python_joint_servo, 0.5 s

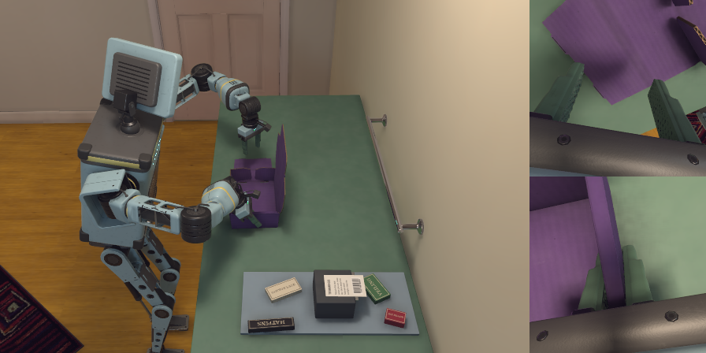R joints 112 32 -112 115 56 -71 89, 500 -124 30, 54 -2 -84, 5 -100 5, 12. L joints 121 48 -104 102 102 -85 8, 468 250 111, 1 -2 -100, -69 -72 1, 64. Torso joints 496. Base. Camera 543 -1541 1435, -1 77 -64, 100 0 -1
right.servo_j([1.961, 0.561, -1.947, 2.014, 0.976, -1.241, 1.558])
right.gripper.move(0.012)
left.servo_j([2.110, 0.838, -1.823, 1.784, 1.780, -1.487, 0.146])
left.gripper.move(0.064)
torso.move(0.496)
base.move(0.000, 0.000, 0.000)

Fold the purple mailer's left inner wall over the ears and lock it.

right.servo_j([1.948, 0.548, -1.966, 2.010, 0.931, -1.250, 1.582])
right.gripper.move(0.009)
left.servo_j([2.128, 0.928, -1.892, 1.788, 1.740, -1.480, 0.409])
left.gripper.move(0.055)
torso.move(0.494)
